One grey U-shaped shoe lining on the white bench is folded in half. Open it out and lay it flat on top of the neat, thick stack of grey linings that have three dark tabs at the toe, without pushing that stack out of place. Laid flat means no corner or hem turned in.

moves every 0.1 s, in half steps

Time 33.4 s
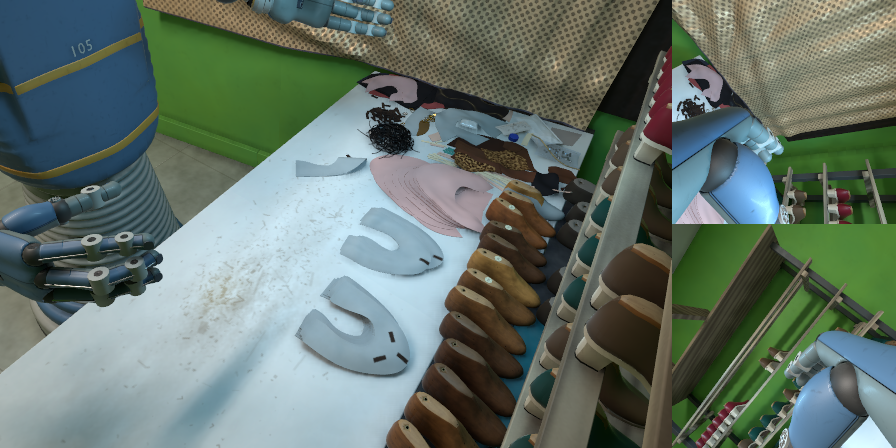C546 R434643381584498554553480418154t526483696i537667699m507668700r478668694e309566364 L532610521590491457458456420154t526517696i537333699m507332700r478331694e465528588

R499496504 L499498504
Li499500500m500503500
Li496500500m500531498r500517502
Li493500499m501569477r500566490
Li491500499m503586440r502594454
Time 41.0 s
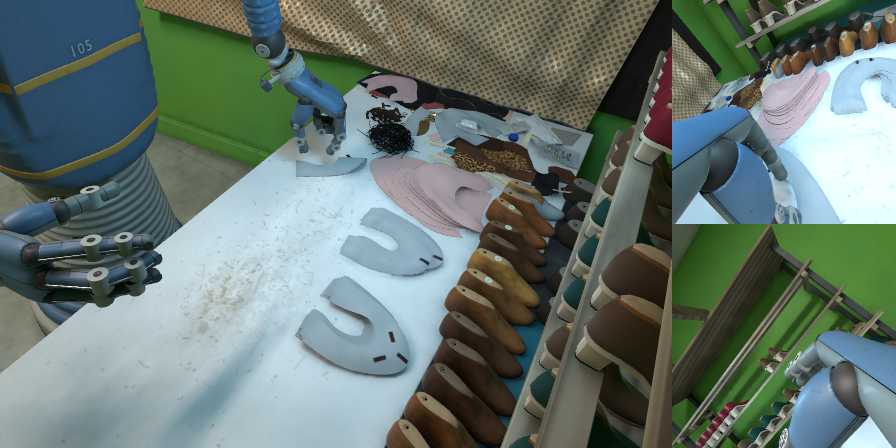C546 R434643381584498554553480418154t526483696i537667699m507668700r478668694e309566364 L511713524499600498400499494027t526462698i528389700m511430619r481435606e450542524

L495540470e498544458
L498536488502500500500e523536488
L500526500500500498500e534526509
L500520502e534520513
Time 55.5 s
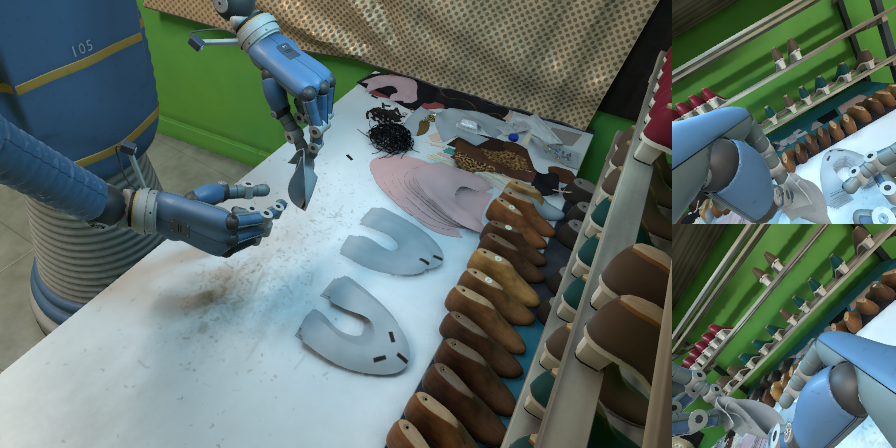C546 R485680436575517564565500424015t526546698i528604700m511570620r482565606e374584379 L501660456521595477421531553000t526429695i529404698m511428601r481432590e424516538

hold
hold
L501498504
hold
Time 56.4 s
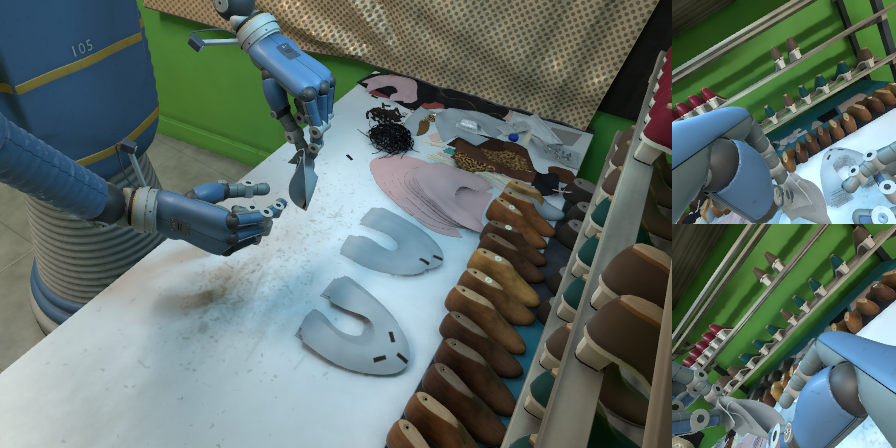C546 R485680436575517564565500424015t526546698i528604700m511570620r482565606e375583379 L501660456521595477421530553000t526429695i529404698m511428601r481432590e425516538

hold
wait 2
R503498508
R508498513
R516500524
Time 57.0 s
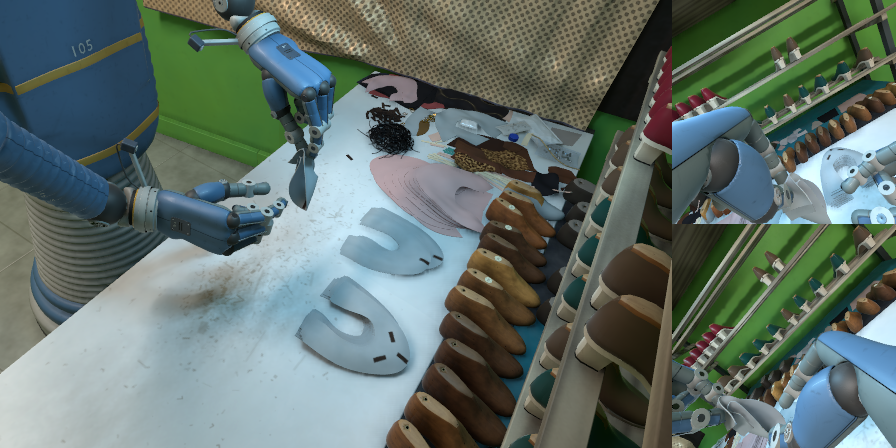C546 R485680437574517564565500424015t526546698i528604700m511570620r482565606e375584379 L501660456521595477421530553000t526429695i529404698m511428601r481432590e425516538

R523500533
R528500538
R530500540500500500500
R528500538
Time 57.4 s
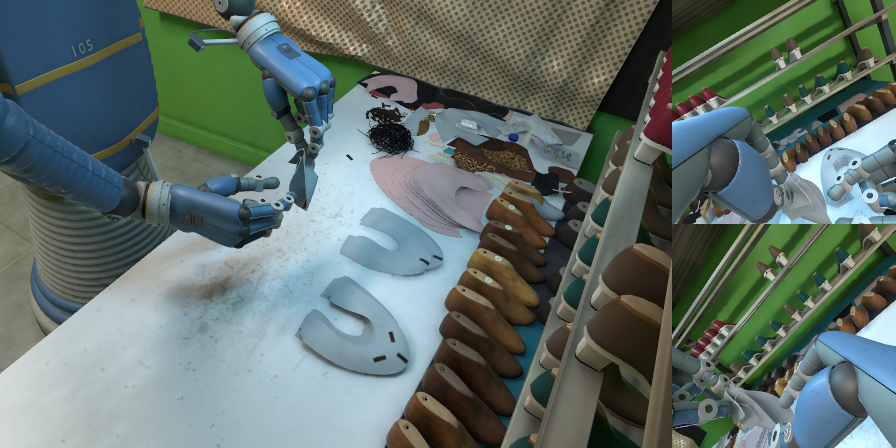C546 R489680442574517565566500425015t526546698i528604700m511570620r482565606e380585383 L501660456521595478421530553000t526429695i529404698m511428601r481432590e424516538

R524502535
R519500531
R516498528
R514498526
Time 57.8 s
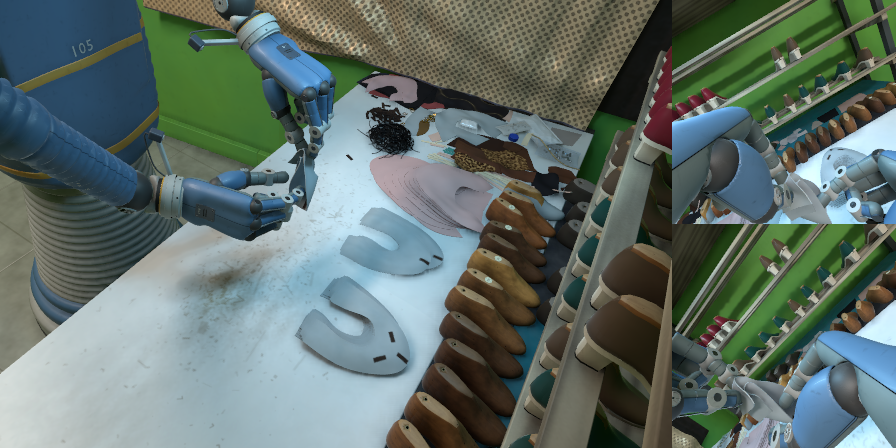C546 R494681449574517565566500425015t526546698i528604700m511570620r482565606e385587386 L501660456521595477421530553000t526429695i529404698m511428601r481432590e424516538

R512500523
R509498517
R506498511
R503498508
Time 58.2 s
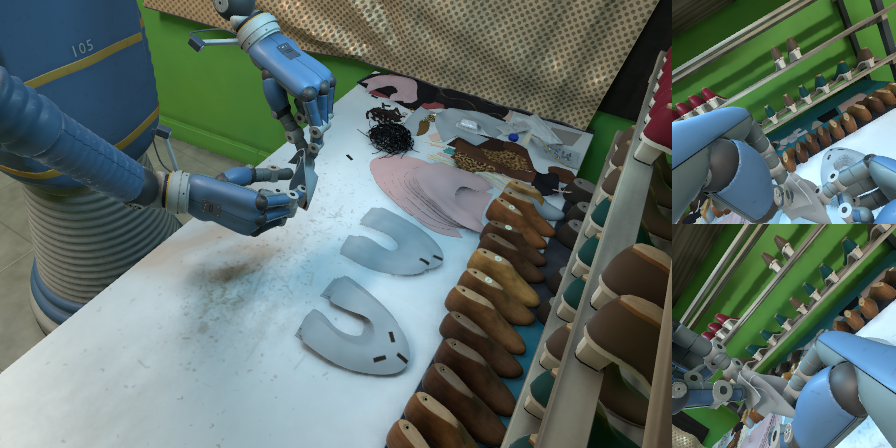C546 R496681451574517565566500425015t526546698i528604700m511570620r482565606e387588388 L501660456521595477421530553000t526429695i529404698m511428601r481432590e424516538

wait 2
R498496502
hold
Rt500507499i500497500
Ri500496500
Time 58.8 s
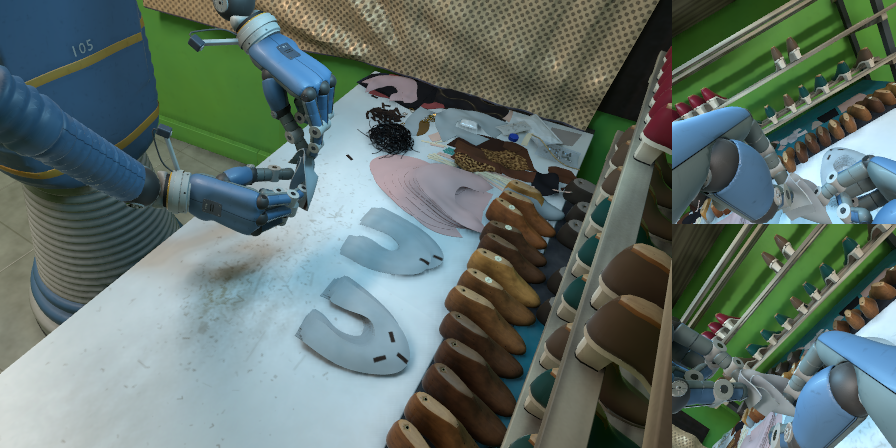C546 R497681452574517565566500425011t526549698i528602700m511570620r482565606e387588389 L501660456521595477421530553000t526429695i529404698m511428601r481432590e424516538

Rt500507500i500496500
Ri500496500
Rt500503500i500496500
Rt500504500i500495500
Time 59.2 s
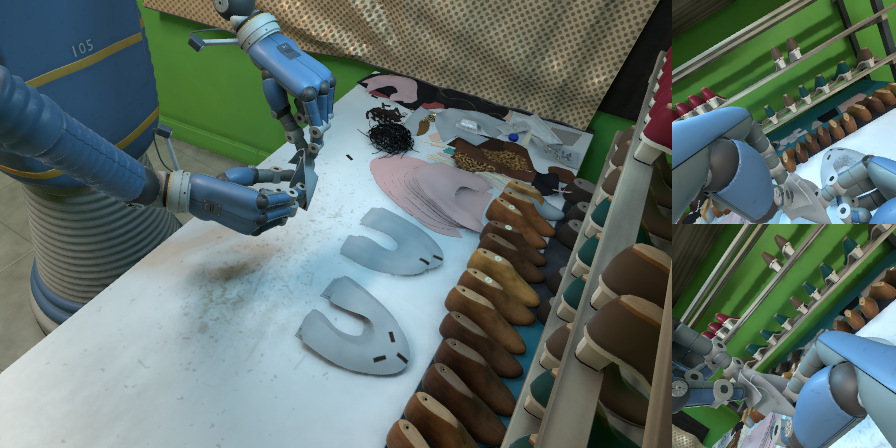C546 R497681452574517565566500425004t526555698i529597700m511570620r482565606e387588389 L501660456521595477421530553000t526429695i529404698m511428601r481432590e424516538

Rt500504500i500495500
Rt500504500i501495500
Rt500504500i501495500
Rt500504500i501495500
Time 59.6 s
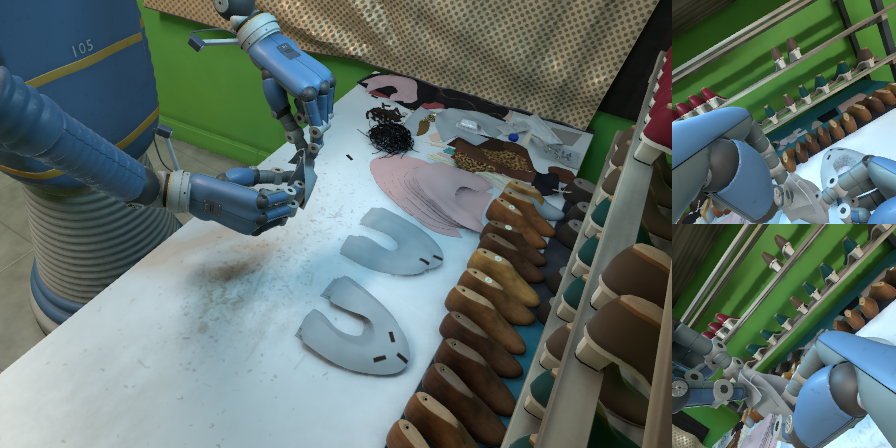C546 R497681452574517565566500425000t527560698i530591700m511570620r482565606e387588388 L501660456521595477421530553000t526429695i529404698m511428601r481432590e424516538

Rt500504500i500495500
Rt500504500i500495500
Rt500505500i501495500
Rt500505500i501494500
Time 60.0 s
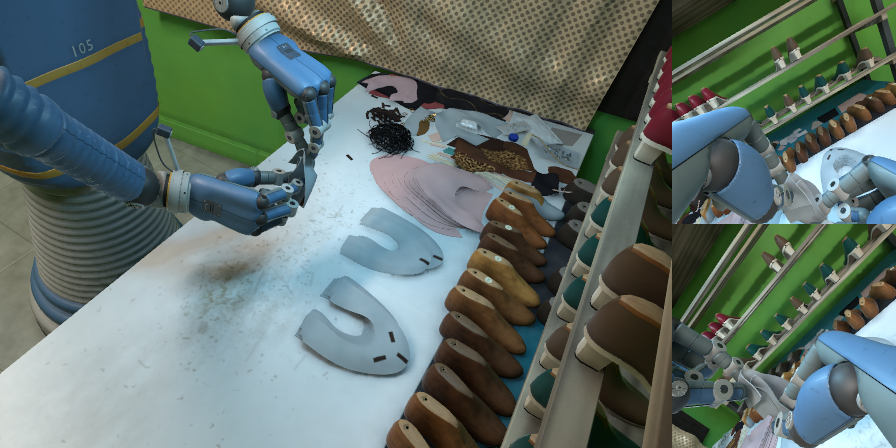C546 R497681452574517565566500425000t527562699i530588701m511570620r482565606e387588388 L501660456521595477421530553000t526429695i529404698m511428601r481432590e424516538

Rt500507499i501493499
Rt500509497i501491497m500500499
Rt502523492i504478492m500500495r500500496
Rt503534487i506466487m500499495r500500495
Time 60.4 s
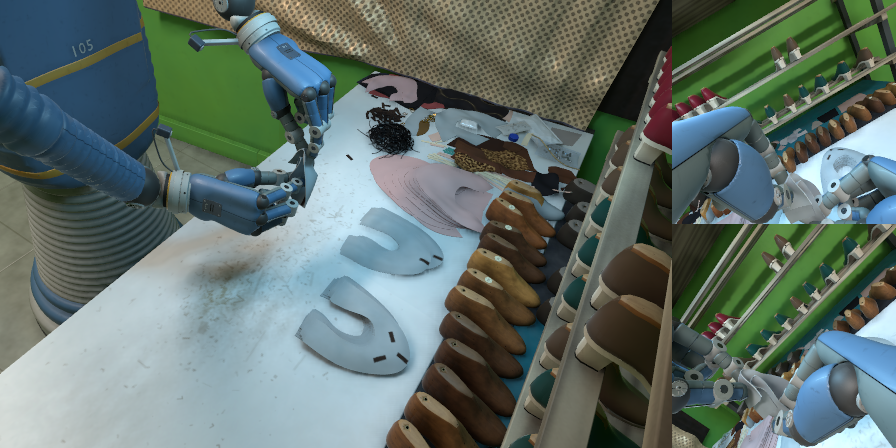C546 R497681452574517565566500425000t527563699i531586701m511570617r482565604e387588388 L501660456521595477421530553000t526429695i529404698m511428601r481432590e424516538

Rt504537485i507462484m500499495r500500495
Rm500500495r500500495
Rm500500495r500500495
Rm500500495r500501495
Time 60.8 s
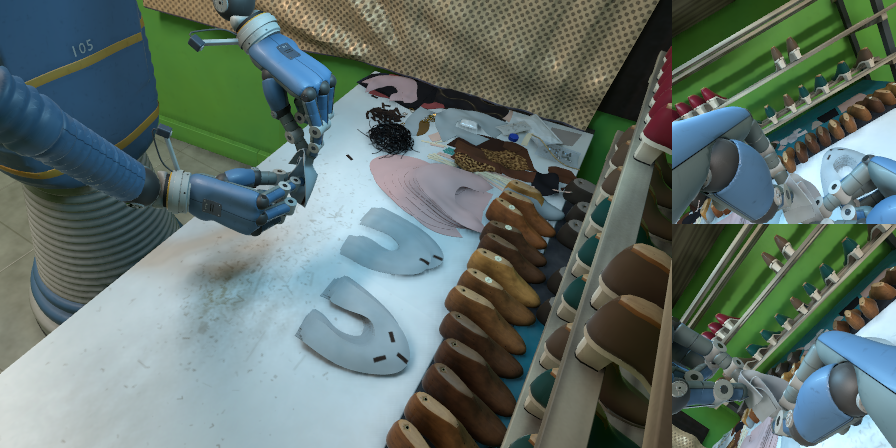C546 R497681452574517565566500424000t526562699i530584701m511570611r482565598e387588388 L501660456521595477421530553000t526429695i529404698m511428601r481432590e424516538

Rm500500495r500501496
R498498502m500500495r500501496
R496500503m500500495r500501496
R495504505m500501496r500501496
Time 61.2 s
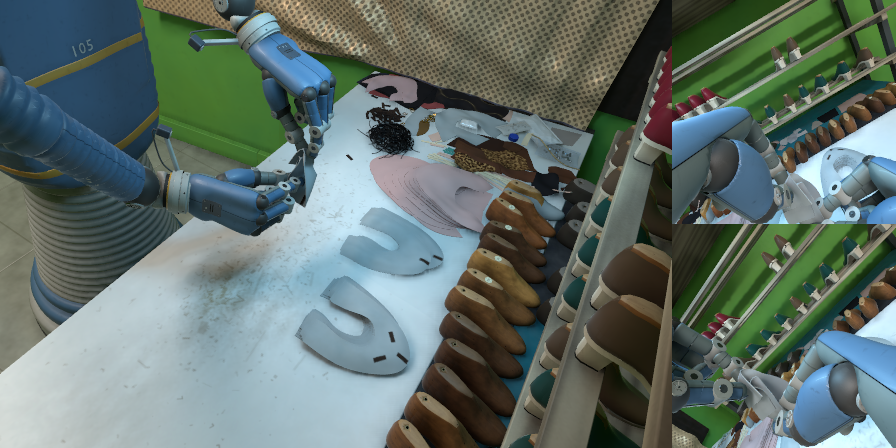C546 R496682452574517565566500425000t525562699i530584701m511570604r482566592e387588388 L501660456521595477421530553000t526429695i529404698m511428601r481432590e424516538

R491510507m500501497r500502497
R489514510m500502497r500502498
R489516510 Lt504476490
R490516512
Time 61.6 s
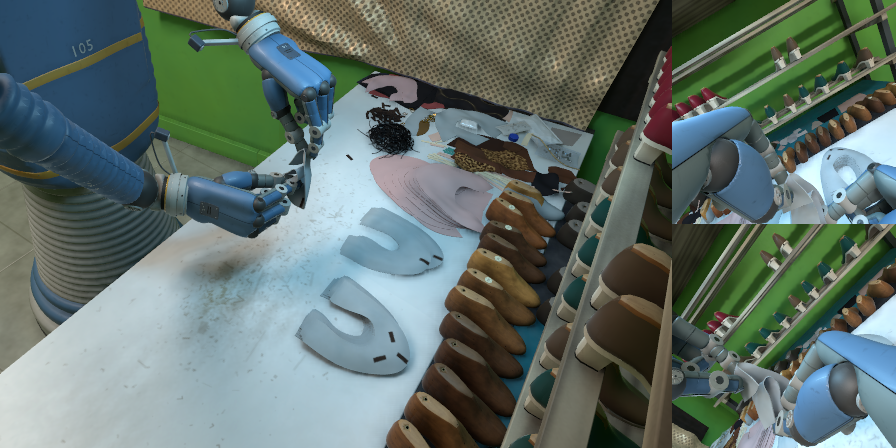C546 R495685453575517564565500424000t525563699i530584700m511572601r481568590e388590389 L501660456521595477421530553000t526429695i529404698m511428601r481432590e424516538

R489516510
R489514508
R493510505
R495504505
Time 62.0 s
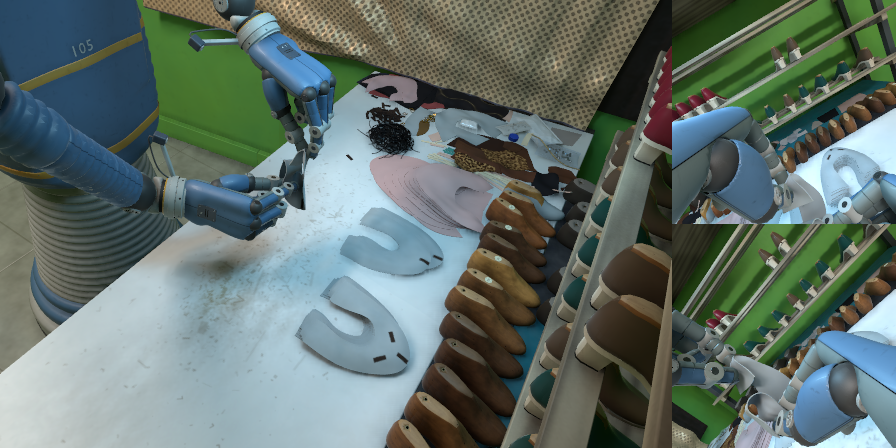C546 R493688454574517564565500424000t525563699i530584700m511572601r482569590e389593389 L501660456521595477421530553000t526429695i529404698m511428601r481432590e424516538

hold
hold
hold
hold
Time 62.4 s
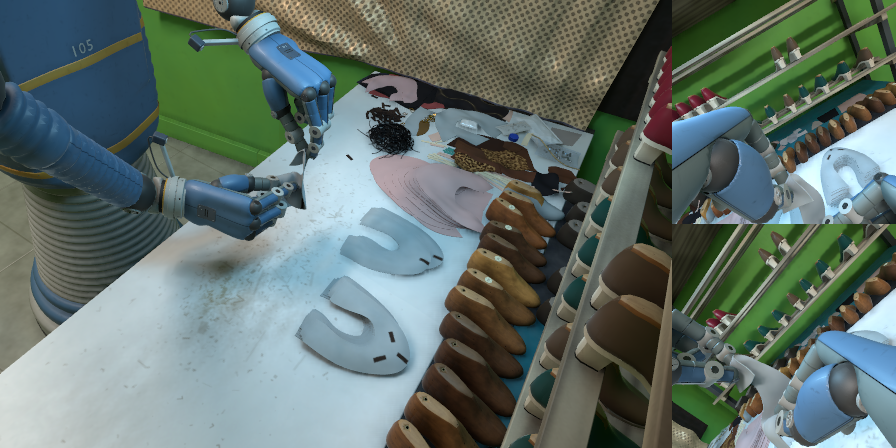C546 R493688454574517565566500425000t525563699i530584700m511572601r482569590e389594389 L501660456521595477421530553000t526429695i529404698m511428601r481432590e424516538

hold
hold
hold
hold
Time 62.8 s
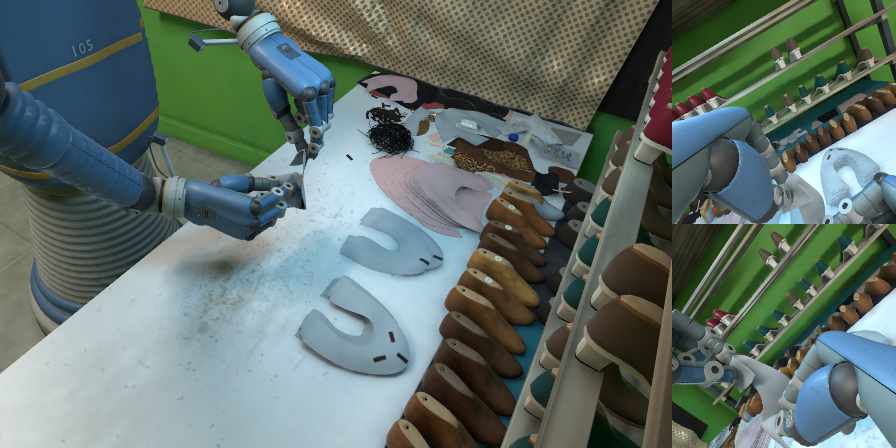C546 R493688454574517565566500425000t525563699i530584700m511572601r481569590e389594389 L501660456521595477421530553000t526429695i529404698m511428601r481432590e425516538

hold
hold
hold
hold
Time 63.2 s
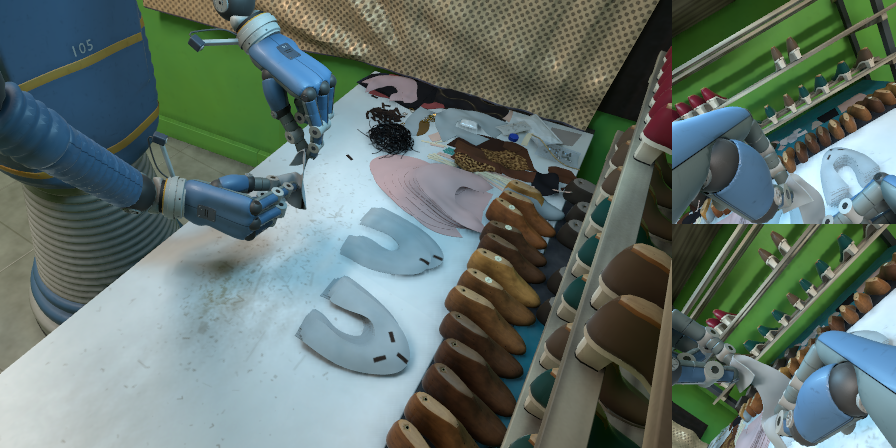C546 R493688454574517565566500425000t525563699i530584700m511572601r481569590e389594389 L501660456521595477421530553000t526429695i529404698m511428601r481432590e425516538

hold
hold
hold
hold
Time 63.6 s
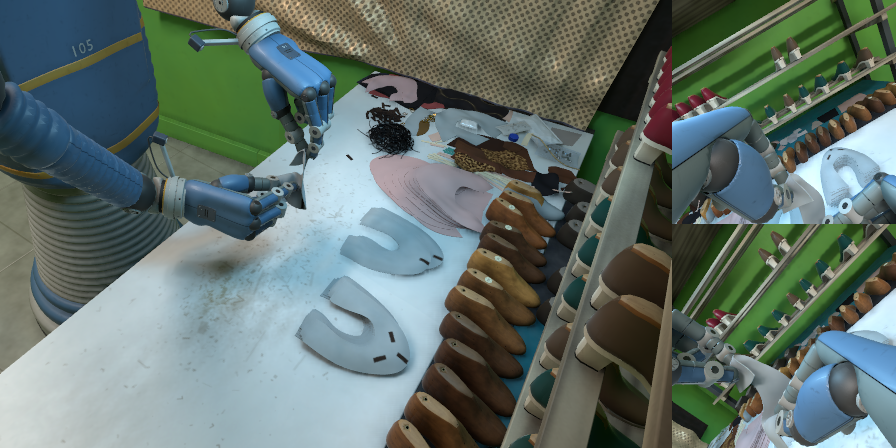C546 R493688454574517565566500425000t525563699i530584700m511572601r482569590e389594389 L501660456521595477421530553000t526429695i529404698m511428601r481432590e425516538

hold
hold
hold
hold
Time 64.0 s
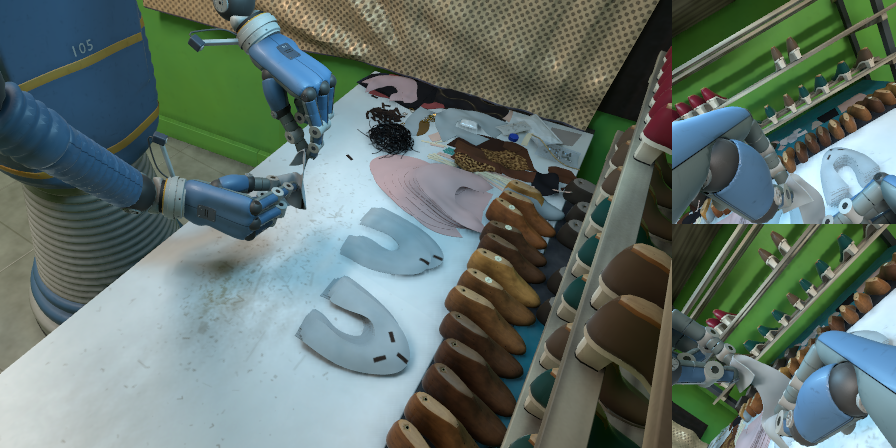C546 R493688454574517565566500425000t525563699i530584700m511572601r482569590e389594389 L501660456521595477421530553000t526429695i529404698m511428601r481432590e425516538

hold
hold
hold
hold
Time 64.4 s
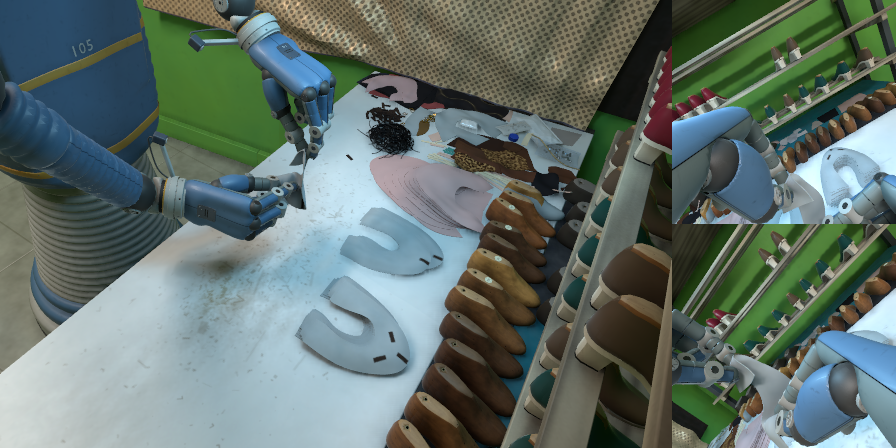C546 R493688454574517565566500425000t525563699i530584700m511572601r482569590e389594389 L501660456521595477421530553000t526429695i529404698m511428601r481432590e425516538

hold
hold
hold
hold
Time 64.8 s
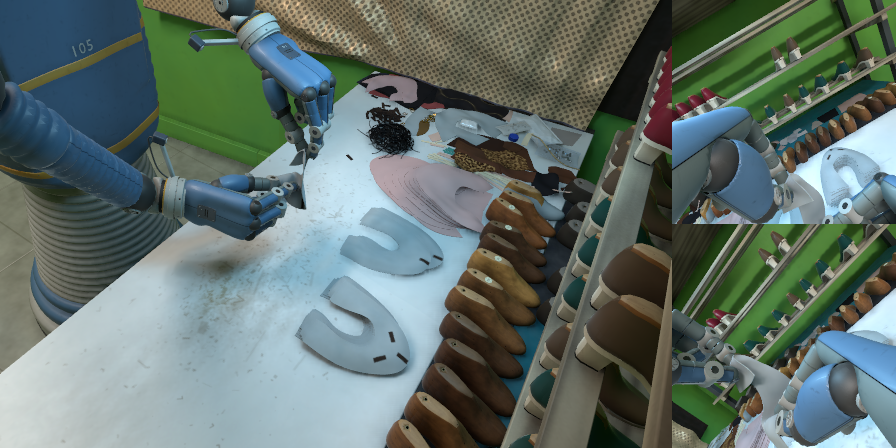C546 R493688454574517565566500425000t525563699i530584700m511572601r482569590e389594389 L501660456521595477421530553000t526429695i529404698m511428601r481432590e425516538

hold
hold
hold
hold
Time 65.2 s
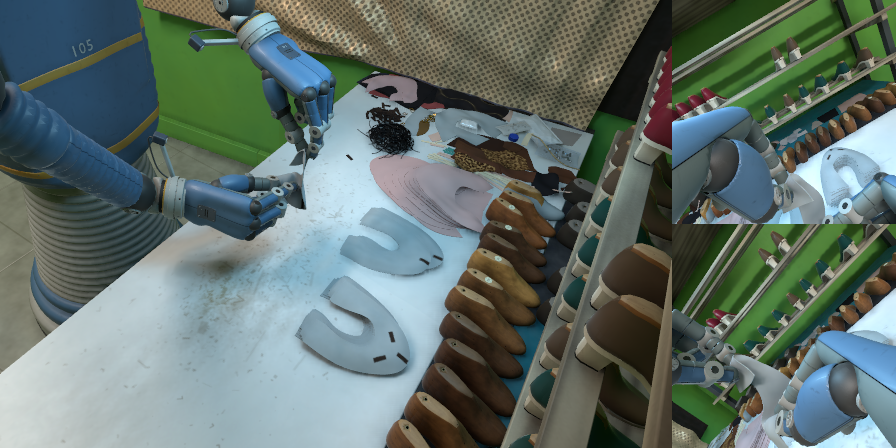C546 R493688454574517565566500425000t525563699i530584700m511572601r481569590e389594389 L501660456521595477421530553000t526429695i529404698m511428601r481432590e425516538

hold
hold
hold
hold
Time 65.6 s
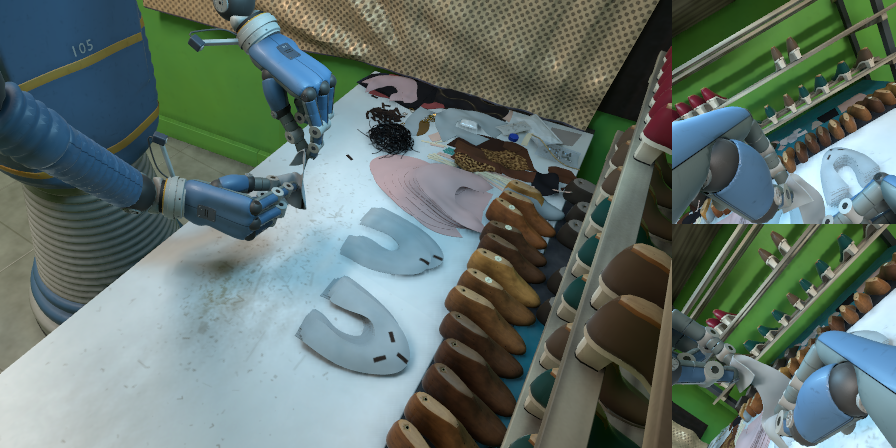C546 R493688454574517565566500425000t525563699i530584700m511572601r482569590e389594389 L501660456521595477421530553000t526429695i529404698m511428601r481432590e425516538

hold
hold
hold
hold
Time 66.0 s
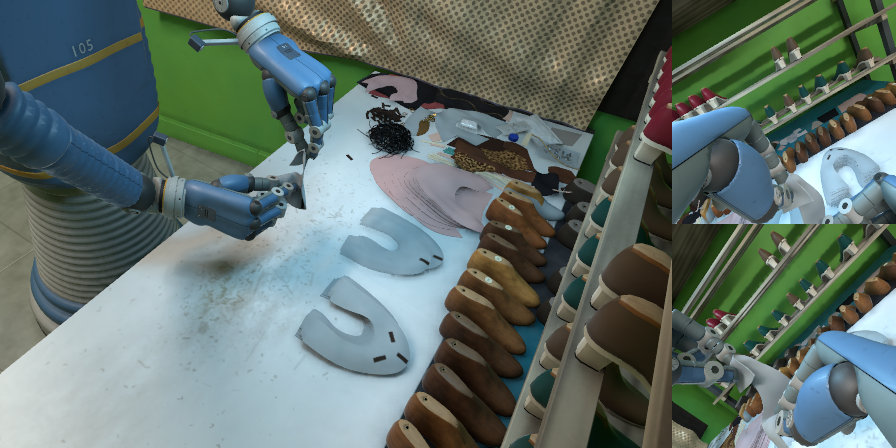C546 R493688454574517565566500425000t525563699i530584700m511572601r482569590e389594389 L501660456521595477421530553000t526429695i529404698m511428601r481432590e425516538

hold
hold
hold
Rt505533487i506470487m500500502r500500501
Rt503513494i502489495m500498508r500498507
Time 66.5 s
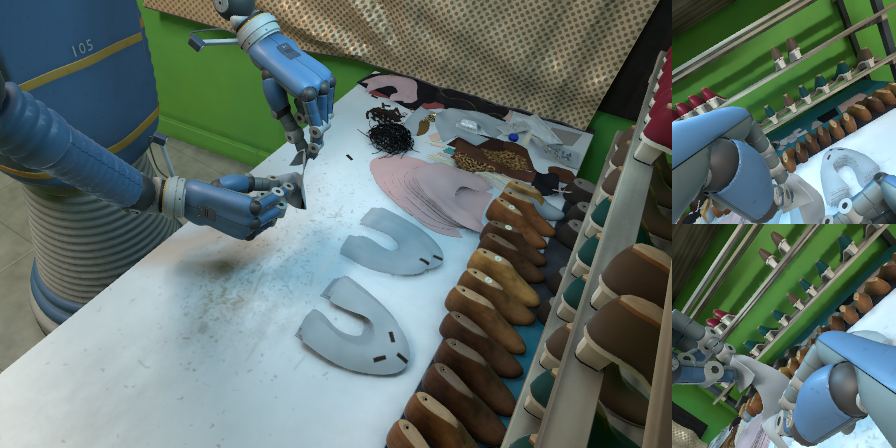C546 R493688454574517565566500425000t525563699i530584701m511572602r481568590e389594389 L501660456521595477421530553000t526429695i529404698m511428601r481432590e425516538

Rt502491498i498514500m500501512r500496511
Rt502483499i498517499m500499515r500498509
Rt502481500i497521499m500499511r500499509
Rt500487501i498513500r500499507
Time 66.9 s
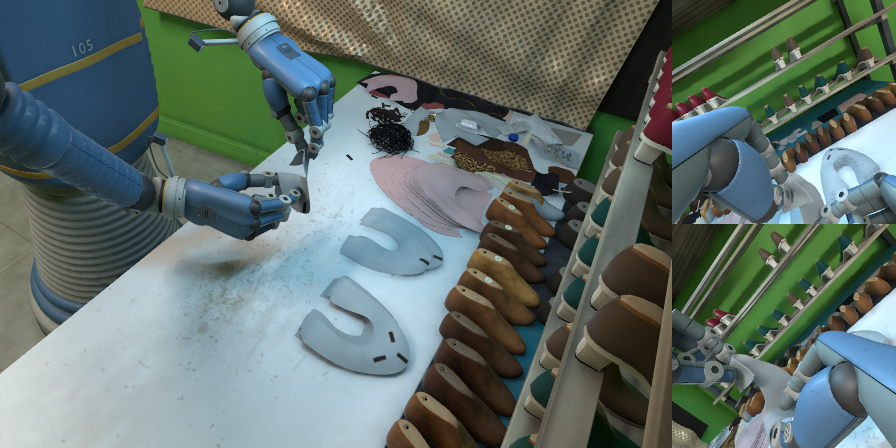C546 R493688454574517565566500425014t526547697i528603699m511570619r482565603e389594389 L501660456521595477421530553000t526429695i529404698m511428601r481432590e424516538

Rt500496501i499505501r500499505
Ri500499501
Rt500502500
Rt500501500
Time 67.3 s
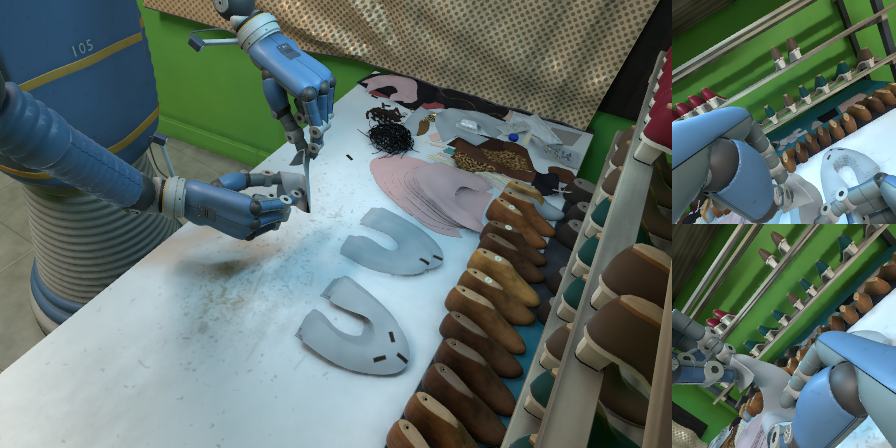C546 R493688454574517565566500425016t526545698i528604700m511570619r482564606e389594389 L501660456521595477421530553000t526429695i529404698m511428601r481432590e424516538

hold
R498496500
R493498497498500502500
R488500490496500503500
